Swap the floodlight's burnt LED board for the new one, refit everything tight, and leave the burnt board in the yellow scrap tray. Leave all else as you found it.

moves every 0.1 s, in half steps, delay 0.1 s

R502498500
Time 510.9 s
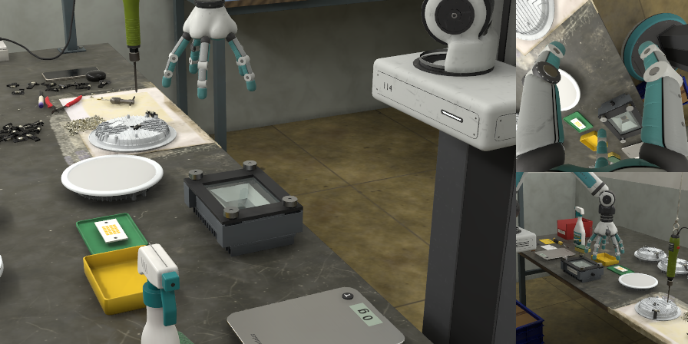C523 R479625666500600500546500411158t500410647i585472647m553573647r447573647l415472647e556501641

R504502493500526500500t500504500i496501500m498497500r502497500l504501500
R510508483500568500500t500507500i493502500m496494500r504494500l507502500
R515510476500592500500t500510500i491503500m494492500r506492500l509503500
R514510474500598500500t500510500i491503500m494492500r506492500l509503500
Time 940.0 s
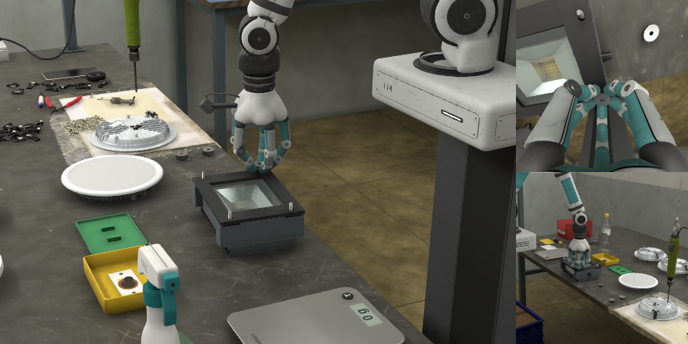C523 R503655627500600500580500559021t500482646i518494646m511515646r489515646l483495646e551503628

hold
Ri488504494m491491493r508491494l511502495
Rt500508496i489504494m492492494r507492495l510502495
R502498500500498500500t500504499i495502498m496496498r503496498l505501498
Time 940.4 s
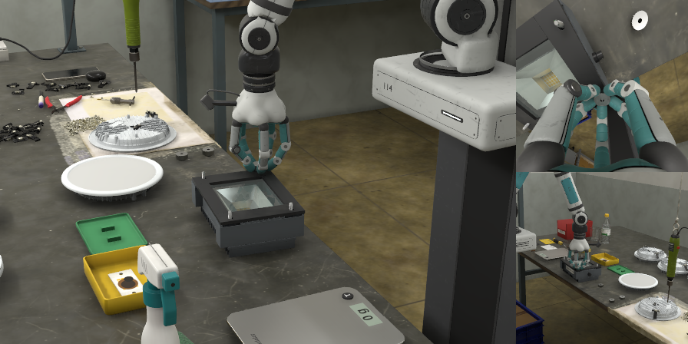C523 R503655627500600500588500547021t500482646i518494646m511514646r489515646l483495646e551503629

Rt500499500i500499500m501500500r500499500l500501500
R500498502500490500500i500499500r499500500l499500500
R500498502500478500500i500499499m500500499r500501499
R500498500500450500500t500499499i500500499m500501499r500501499l499500499
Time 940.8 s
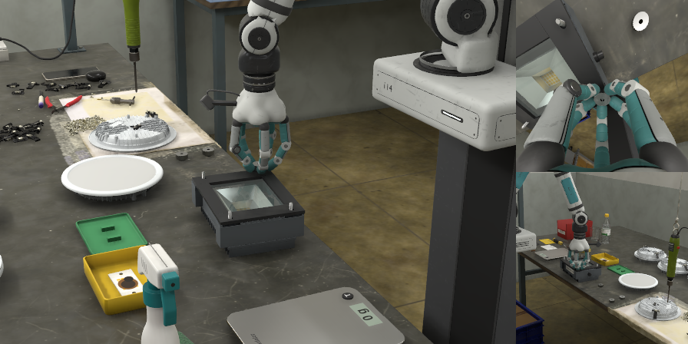C523 R503655627500600500586500551023t500480646i519493647m512516646r488515646l482494646e551503628

R502498500500418500500t500498500i502499500m501502500r500502500l498500500
R502500501498402500500t500496500i504498500m503503500r498503500l496499499
R500500502498396500500t500497500i503499500l497499500
R500498502500396500500l497499500
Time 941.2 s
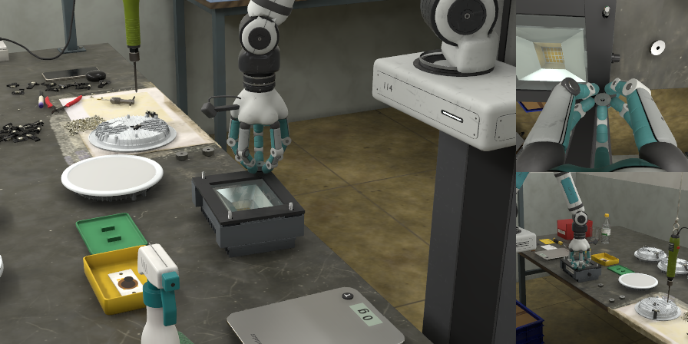C523 R503655627500600500556500583026t500479646i520493646m513517646r488517646l481494646e551503628

R500498502500396500500t500499500i501500500r499502500
R502498500500396500500m500501501r499501501
R502500500500396500500t500499501r499501501l499500501
R500500502500396500500
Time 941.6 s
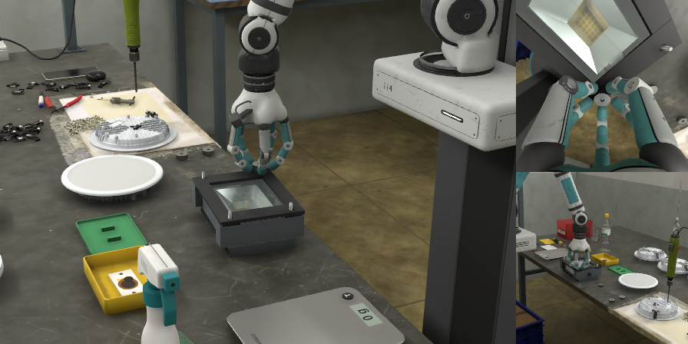C523 R503655627500600500471500596032t500476646i523492646m515519646r486520646l477493646e551503628

R500498502498396500500i501500500
R500498502498396500500
R502498501500396500500
R502500501500396500500
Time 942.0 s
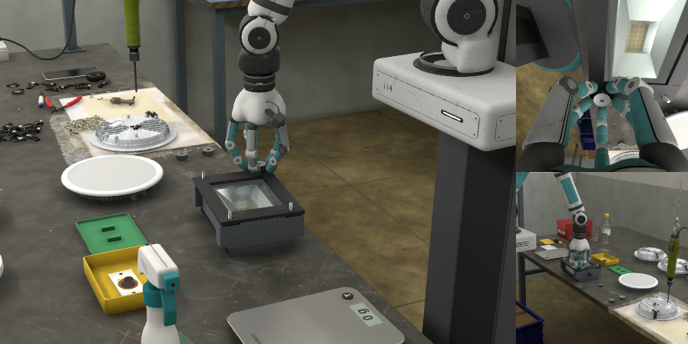C523 R503655627500600500417500555034t500475647i523492646m515520647r485520647l476493647e551503629

R500498500500396500500
R500498500500396500500
R502498501500396500500
R502500501500396500500
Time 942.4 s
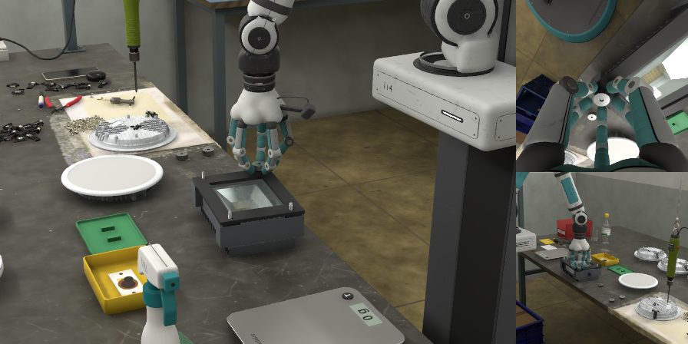C523 R503655627500600500405500470034t500475647i524492646m515520647r485520647l476493647e551503628

R500500502500396500500
R500498500500396500500
R502498500500396500500
R502498501500396500500
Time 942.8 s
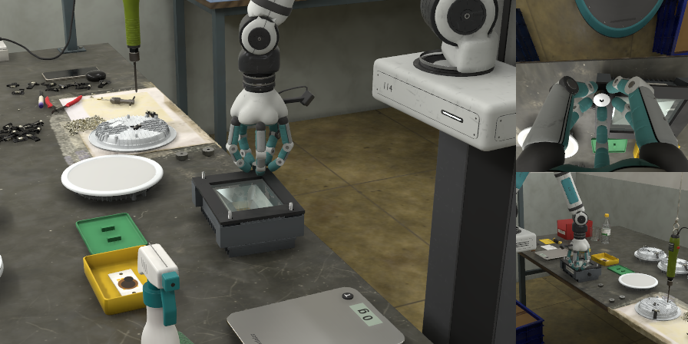C523 R503655627500600500454500411034t500475647i524492646m515520647r485520647l476493647e551503628

R500500502500396500500
R500498502500396500500
R502498501500396500500
R502498501498396500500
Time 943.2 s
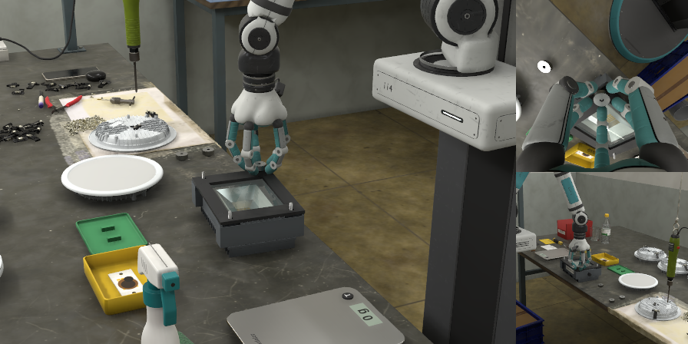C523 R503655627500600500531500405034t500475647i524492646m515520647r485520647l476493647e551503628

R500500500498396500500
R500500500500396500500
R502498501500416500500
R502498501500456500500
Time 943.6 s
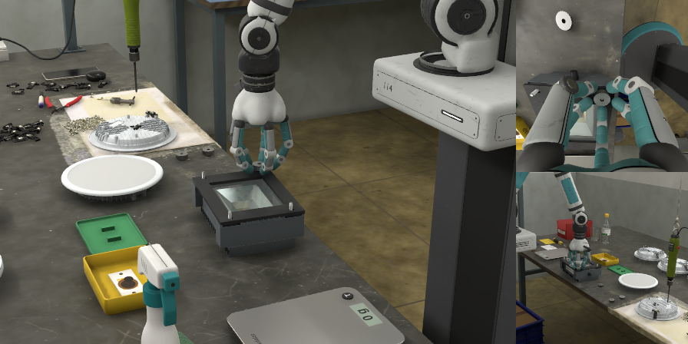C523 R503655627500600500590500456034t500475647i524492646m515520647r485520647l476493647e551503628

hold
hold
Rt500502500m499499500r501499500l502500500
Rt500505500i496501501m497496500r503496500l505501500
R502498501500504500500t500506500i493503501l505502500
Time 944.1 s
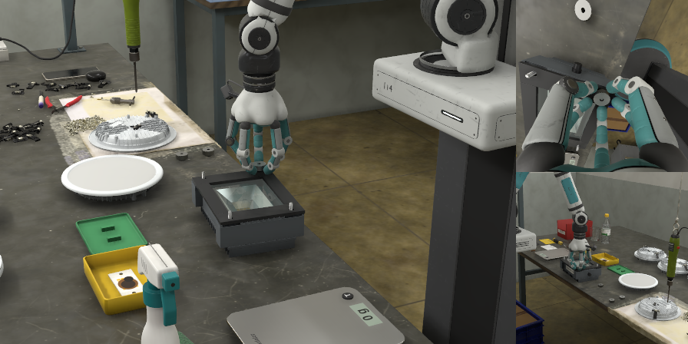C523 R503655627500600500596500474033t500475647i524492646m515520647r486520647l477493647e551503628

R502498501500508500500t500506500i496502500m496495500r503495500l505502500
R500498502500522500500t500501500i494502500m497496500r503495500l505502500
R502500501500540500500t500504498i496501498m497497498r502497498l505501498
R502500500500568500500t500507496i491503495m495493495r505493495l510502494
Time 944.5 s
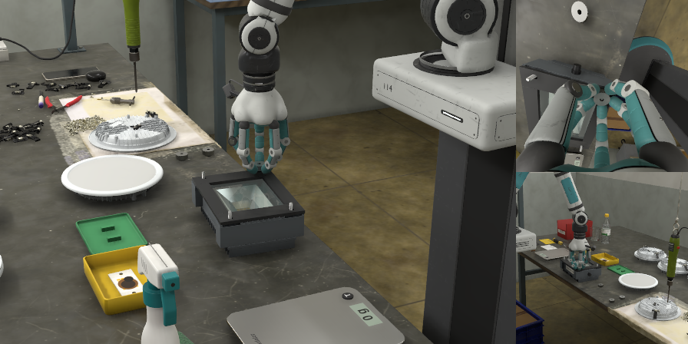C523 R503655627500600500594500466023t500480648i519494647m511516647r489516647l481495648e551503628

R502500500500592500500t500508496i490504494l511502494
R502498501500600500500t500508496m495493495l510502494
R502498501500602502500t500509495i489504493m493492494r505492494l512502493
R502498501500602500500t500510495i487505493m493491494r506490494l514502493
